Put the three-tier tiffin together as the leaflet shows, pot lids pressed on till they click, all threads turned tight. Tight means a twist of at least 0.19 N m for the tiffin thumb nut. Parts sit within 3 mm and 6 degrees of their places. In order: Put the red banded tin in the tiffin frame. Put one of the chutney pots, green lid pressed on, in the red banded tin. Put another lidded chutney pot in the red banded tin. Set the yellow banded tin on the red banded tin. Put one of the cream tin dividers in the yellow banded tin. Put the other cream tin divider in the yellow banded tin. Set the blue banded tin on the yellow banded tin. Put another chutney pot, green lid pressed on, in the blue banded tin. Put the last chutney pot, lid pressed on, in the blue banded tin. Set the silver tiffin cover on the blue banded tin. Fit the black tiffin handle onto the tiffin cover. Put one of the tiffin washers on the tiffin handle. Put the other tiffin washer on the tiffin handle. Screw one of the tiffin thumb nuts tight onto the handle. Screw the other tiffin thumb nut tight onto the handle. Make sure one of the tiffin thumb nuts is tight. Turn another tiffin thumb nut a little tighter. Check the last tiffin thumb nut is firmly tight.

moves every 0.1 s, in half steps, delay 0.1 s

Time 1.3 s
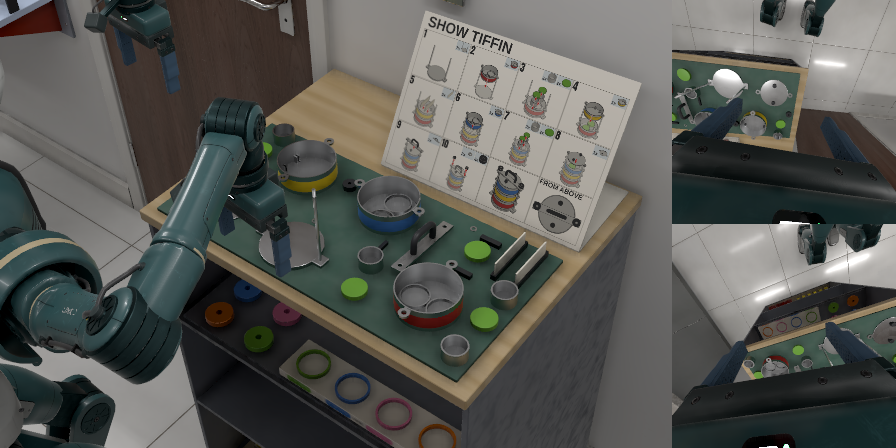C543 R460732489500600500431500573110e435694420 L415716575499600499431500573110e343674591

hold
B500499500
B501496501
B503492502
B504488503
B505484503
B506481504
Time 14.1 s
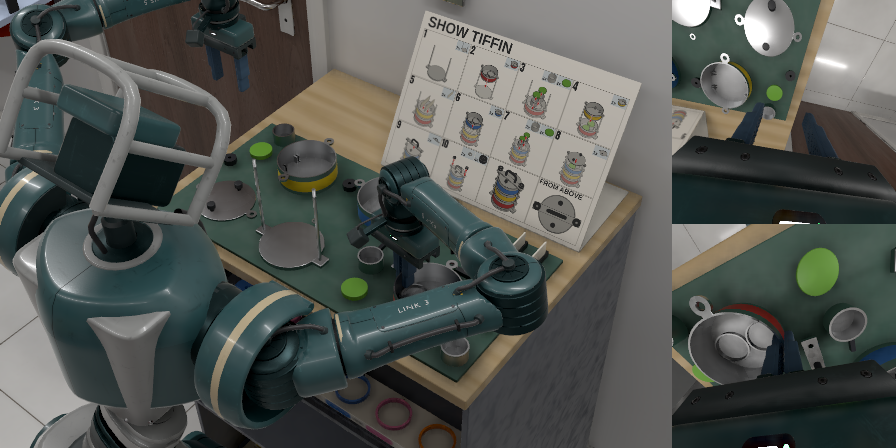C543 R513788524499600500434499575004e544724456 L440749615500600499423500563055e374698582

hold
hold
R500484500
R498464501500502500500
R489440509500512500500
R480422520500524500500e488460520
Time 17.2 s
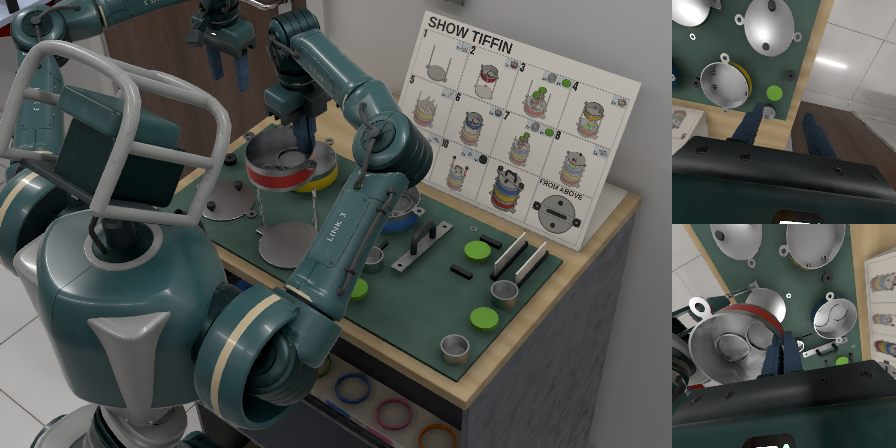C543 R476751561500600501575500566004e510697494 L440749616500600499423500563055e374699582

R500534500
R500514500
hold
hold
hold
hold
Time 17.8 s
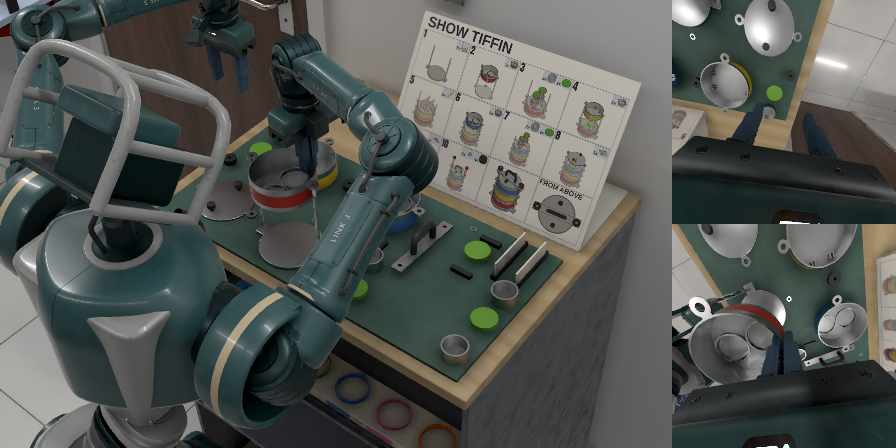C543 R476755561500600501575500566004e511698495 L440749615500600499423500563055e374698582

R500500500498502501500
R502506499
R500508500
R500508500
R500508500
R500508500
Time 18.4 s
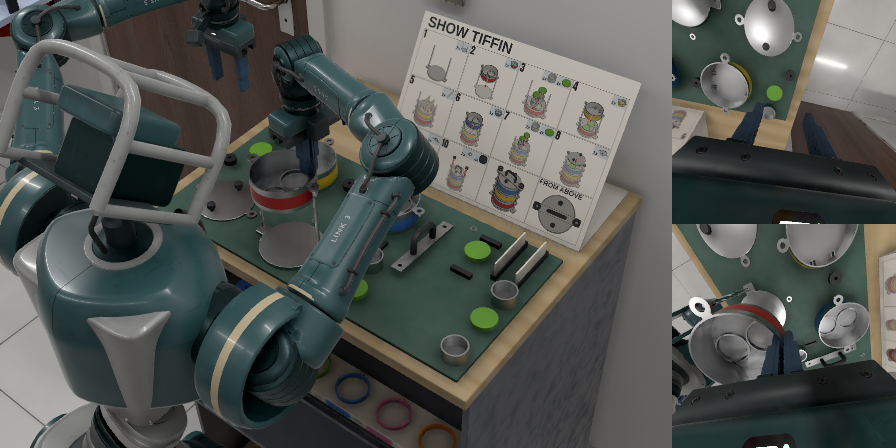C543 R476757561500600500576500565004e511699495 L440749616500600499423500563055e374698582

R500508500
R500508500
R500508500
R500508500
R500506500
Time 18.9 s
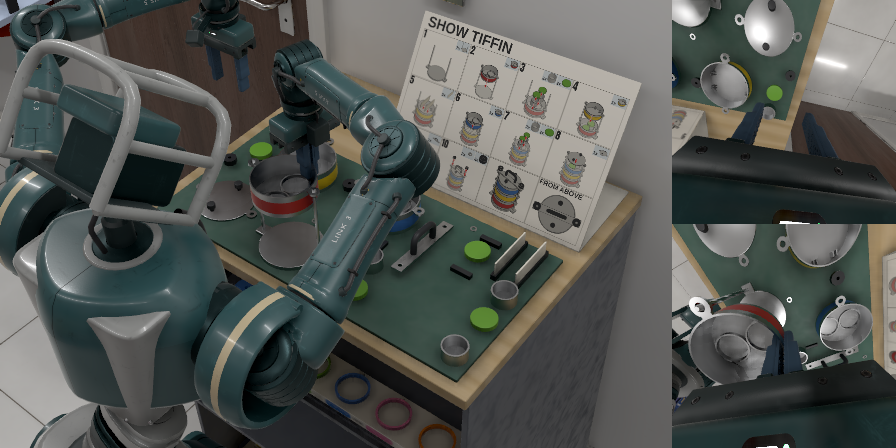C543 R476760561500600500576500565004e512700495 L440749616500600499423500563055e374698582

R500504500
hold
R499500498
R499500498
R500502497
hold
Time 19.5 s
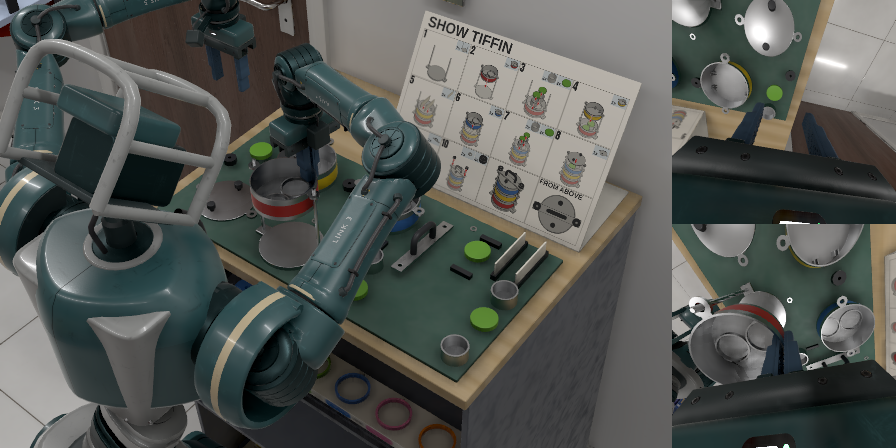C543 R476761561499600500576500565004e512700495 L440749616500600499423500563055e374698582

R502502499
R501502502
hold
R501502502
R500504500
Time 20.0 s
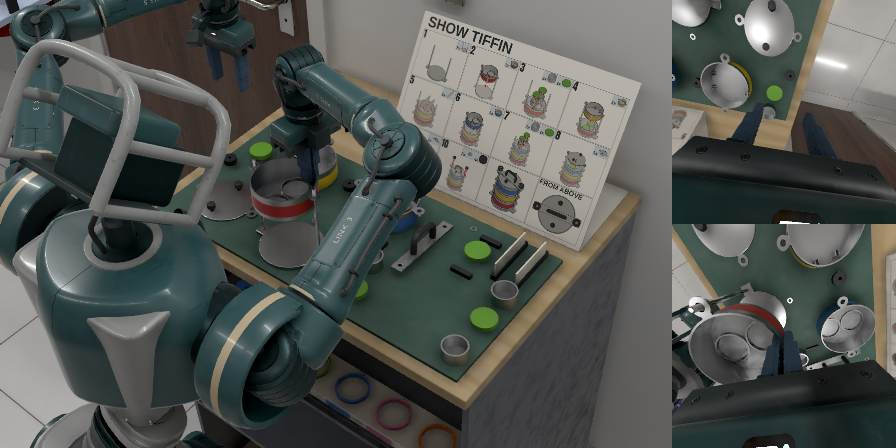C543 R476761561499600500575501566004e512701495 L440749615500600499423500563055e374698582

hold
R500506500
hold
R500500500500500500500
R500500500499500498500
hold
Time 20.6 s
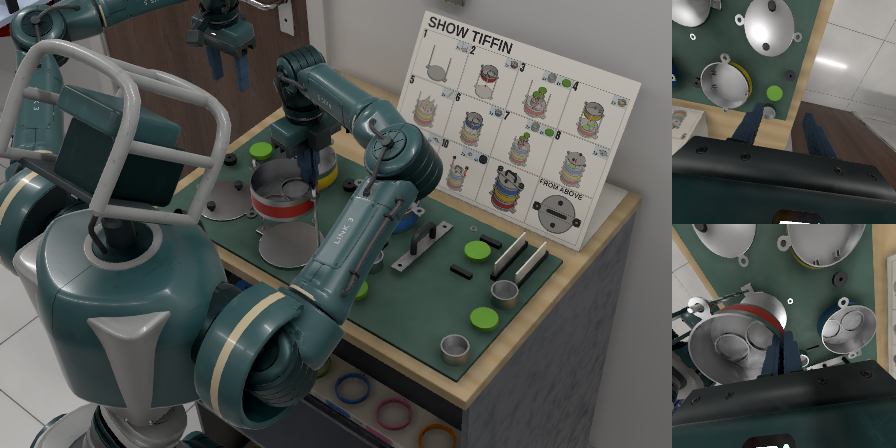C543 R476761561498600500575501566004e512701495 L440749616500600499423500563055e374698582

hold
R498498501
hold
hold
R500500500500500497500
hold
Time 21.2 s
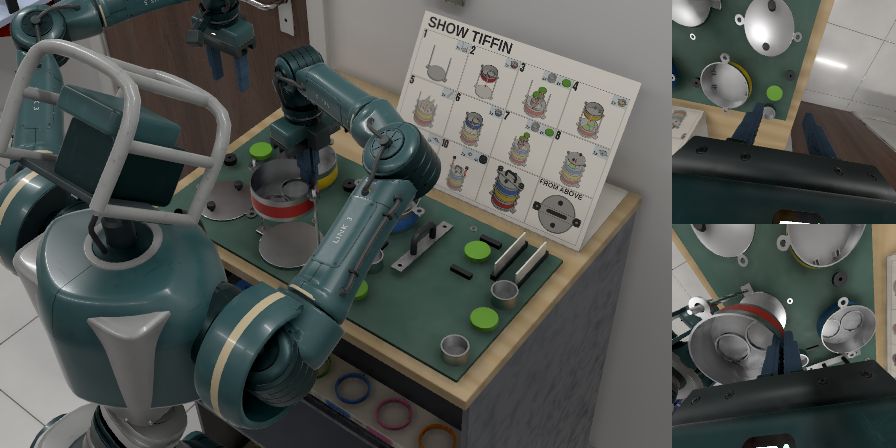C543 R476761561499600500576501566004e512701496 L440749616500600499423500563055e374698582

R499502498
hold
R499500498500500500500
hold
hold
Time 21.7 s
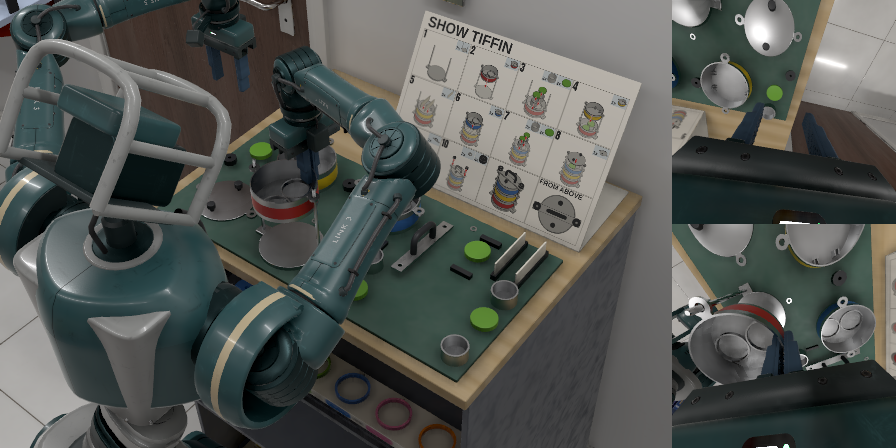C543 R476762561501600500576499565003e512700496 L440749616500600499423500563055e374698582

R500506500
R500518500500500500500
R500532500
R500540500
R500542500
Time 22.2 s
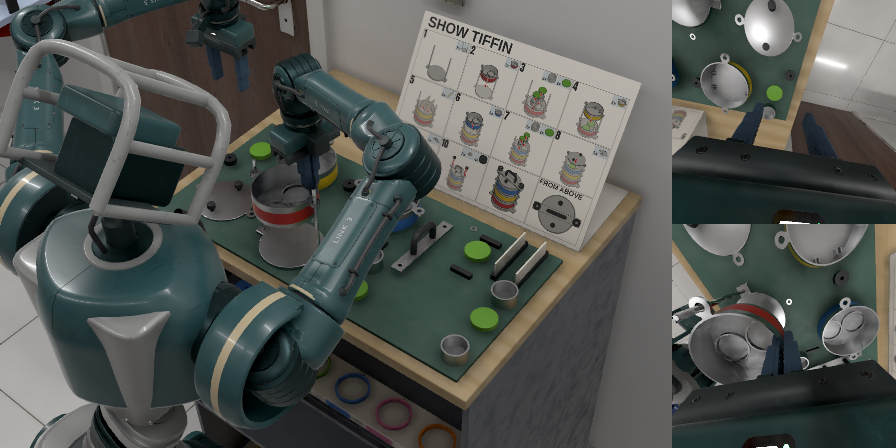C543 R476767561501600500576499565004e512703497 L440749615500600499423500563055e374698582

R500544500
R500544500
R500544500
R500544500
R500542500
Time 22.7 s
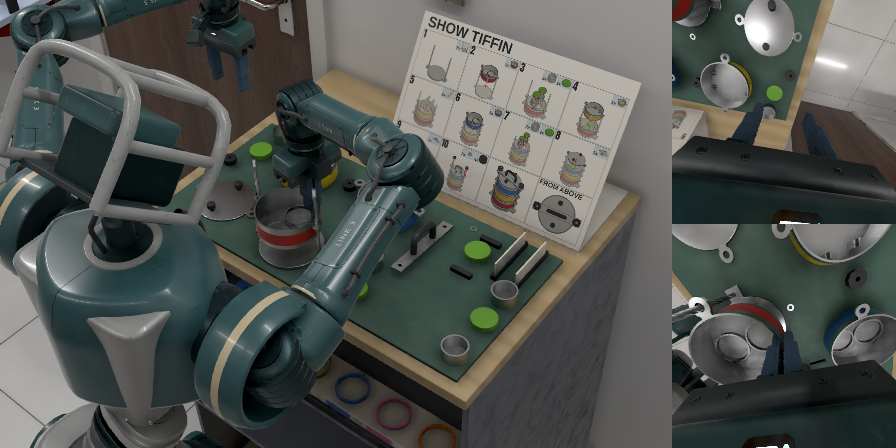C543 R476779561501600500576499565004e513709499 L440749616500600499423500563055e374698582

R500536500
R500526500
R500512500
R500504500
hold
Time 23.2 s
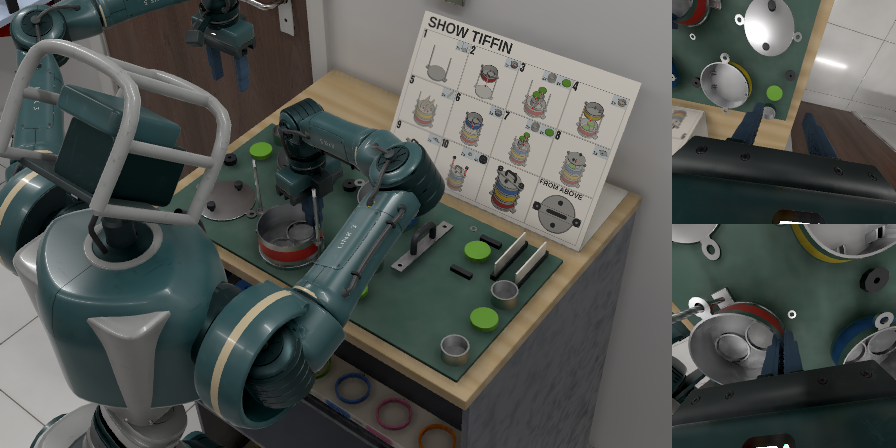C543 R476786561501600500576499565004e514712500 L440749616500600499423500563055e374698582

hold
R500500500500500500512
hold
hold
hold
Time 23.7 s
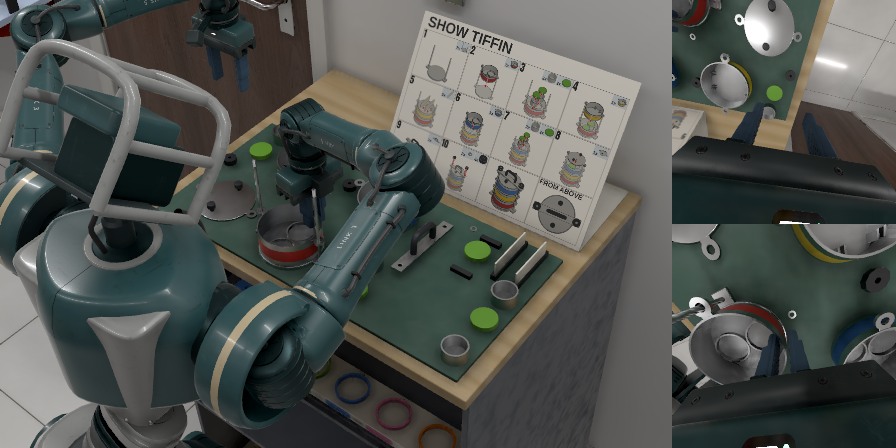C543 R476786561500600500576500565016e514712500 L440749615500600499423500563055e374698582

hold
hold
R500482500 L504514502
R500462500 L508532504
R502434499 L514558504
R506416495500502500500 L521578506
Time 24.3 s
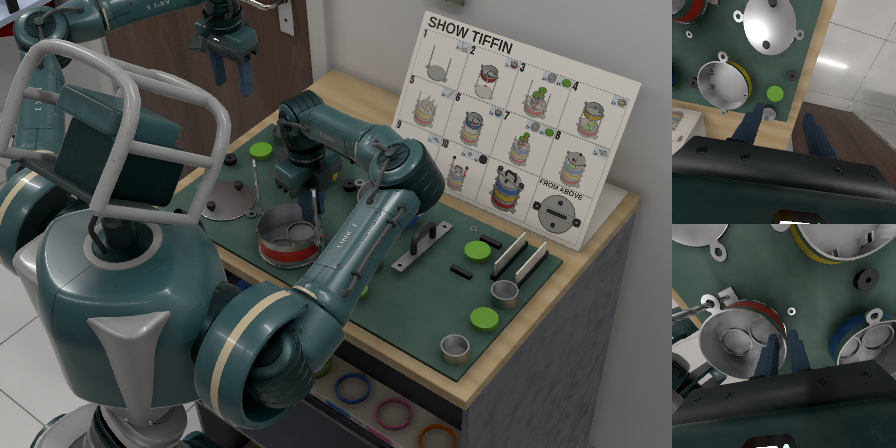C543 R476776561500600500576499565016e514708498 L442758616499600499423500563055e375701583

R519426489500508500500e503456476 L525590508
R534450482499512498500e514466470 L525592508
R555464469500520500500 L524584506e521544516
R573472456500526500500 L519570504
R586476450500530500500 L513548502
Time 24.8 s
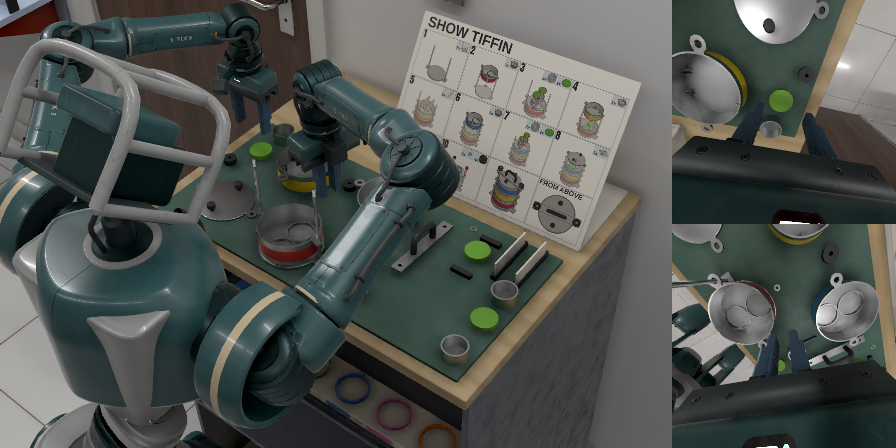C543 R490764553501600500586499551016e521700487 L448780618499600499423500563055e381712587

R592478448500532500500 L507528502
R593480445500532500500 L504512502
R591480447500532500500
R594480447500534500500 L500500500
R592480448498532501500e524494432
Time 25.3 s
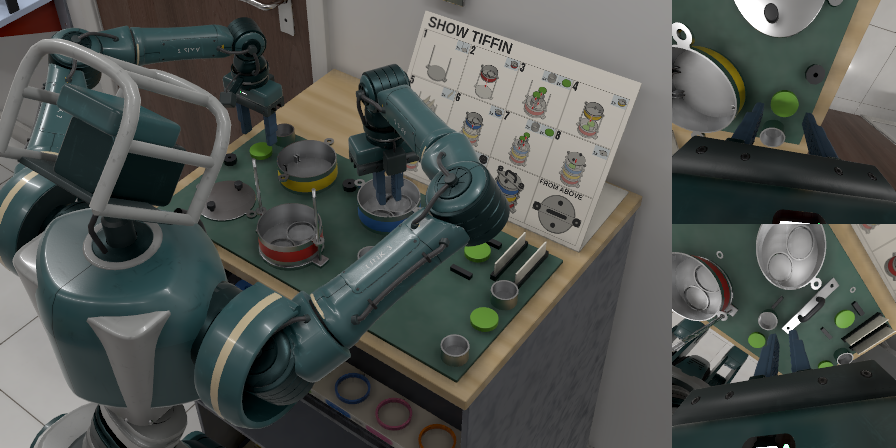C543 R513758540500600501597499525016e533699468 L449783618499600499423500563055e382713588

R592480448497532500500
R594478447499534498500
R593480445500532500500
R592480448500532500500
R592480448500532500500
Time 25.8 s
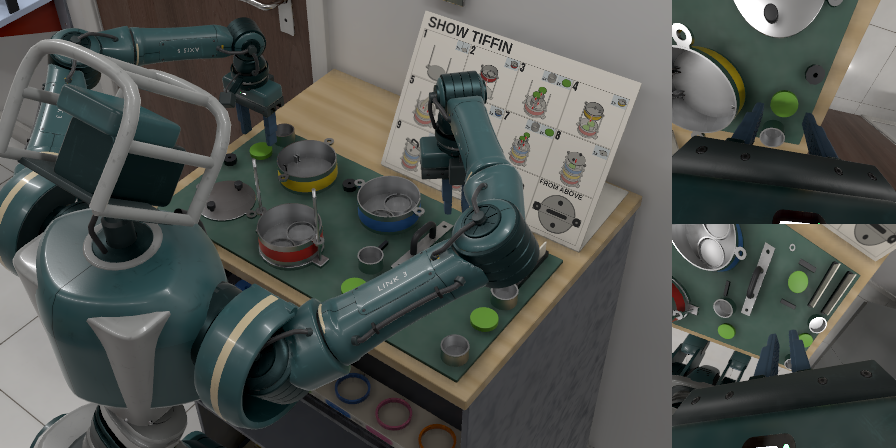C543 R542752525500600501600500491016e538700451 L449783618500600499423500563055e382713588

R591480449499532498500
R585482452499530498500e503500466
R574484458500526500500e501498476
R551488470500518500500
R530494483499512498500
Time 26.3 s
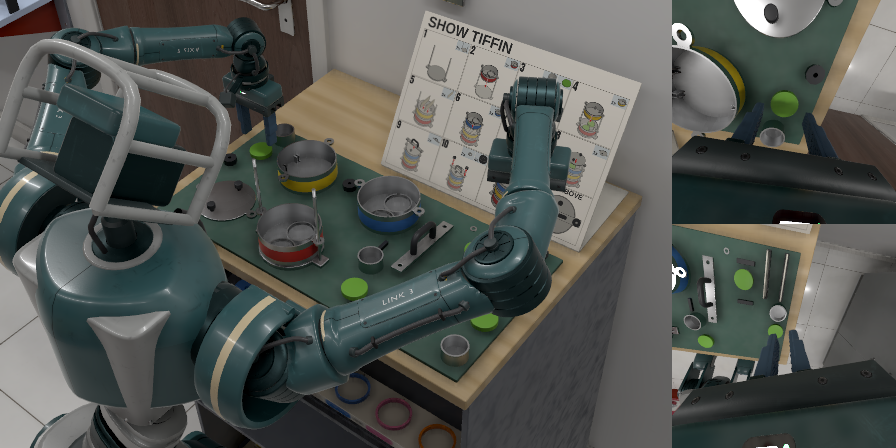C543 R560748515500600501595500469016e539701443 L449783618499600499423500563055e382713588

R515496493
hold
hold
hold
R500500500500506500500 L500510500
R500500500500512500500 L500522500
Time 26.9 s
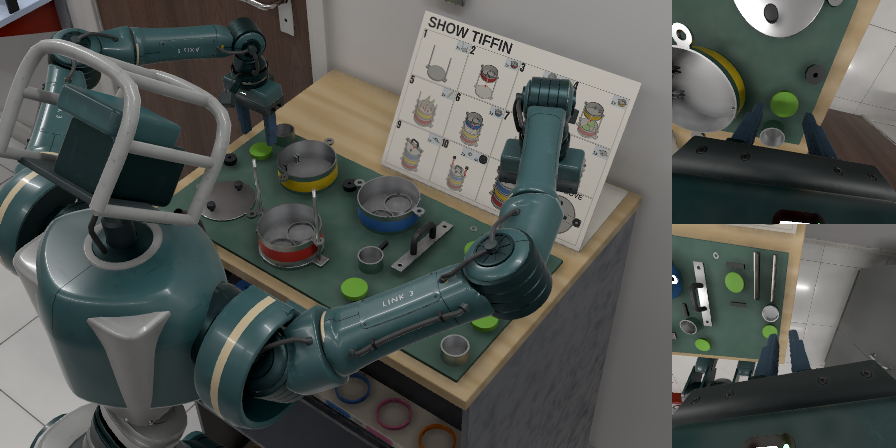C543 R562748514501600500594499466016e539701443 L449783618500600499423500563055e382714588

R500500500500518500500 L498534501
R500500500500520500500 L498540501
R500500500502516499500 L500534500
R500500500502512499500 L500520500
L500508500
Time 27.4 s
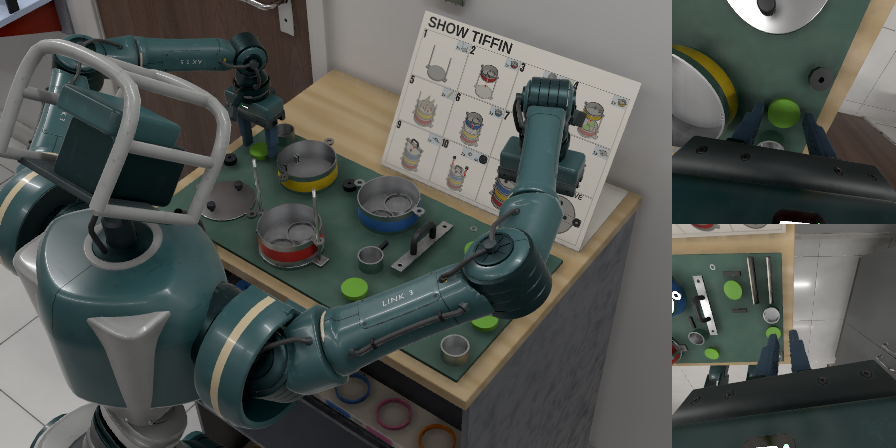C543 R562748514501600500587499451016e539700442 L449792618499600499423500563055e383717589

hold
hold
L500500500500500500477
hold
hold
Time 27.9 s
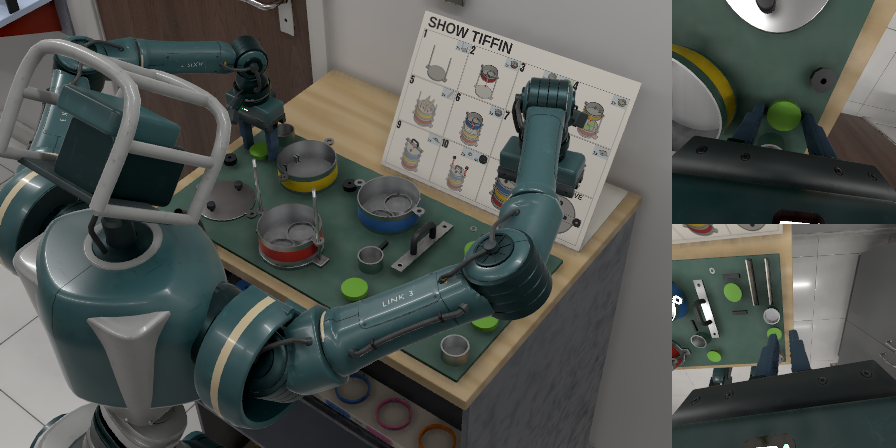C543 R562748514501600501587499451016e539700442 L449792618499600499423500563044e383718589

hold
hold
hold
R500500500500506500500 L500486500
R500500500500512500500 L500470500
R500500500500516500500 L504454505
